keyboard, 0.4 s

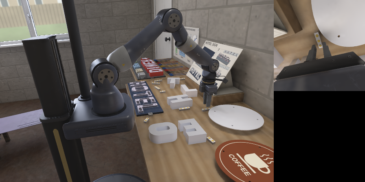R 364 492 938, -1 100 0, 13 0 -99, 24. Base. Camera 540, -3 38 92, 100 7 0

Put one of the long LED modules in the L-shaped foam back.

> f28
